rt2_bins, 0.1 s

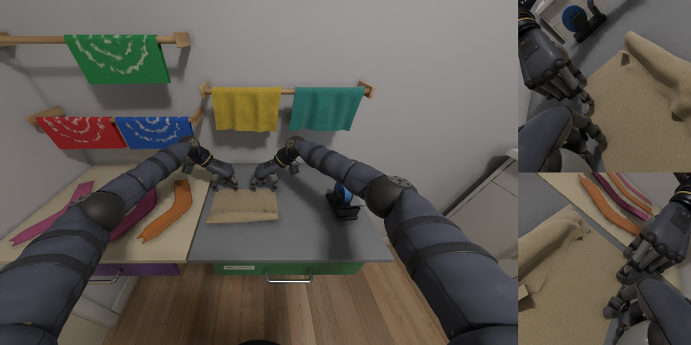R 645 -20 817, 0 2 -100, 0 100 2, 40, tips 15 9 125, 15 85 126, 7 44 74, -10 40 66, -22 39 59. L 646 135 817, 0 -2 -100, 0 100 -2, 40, tips 15 -9 124, 15 -84 126, 6 -43 75, -10 -40 66, -22 -39 60. Base. Head 0 39. Camera 136 0 1316, 78 0 -63, 0 -100 0

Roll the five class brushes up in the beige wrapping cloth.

0 128 128 127 128 128 128 149 128 128 128 128 128 128 128 128 128 128 128 128 128 128 128 128 128 127 128 128 128 150 128 128 128 128 128 128 128 128 128 128 128 128 128 128 128 128 128 128 128 128
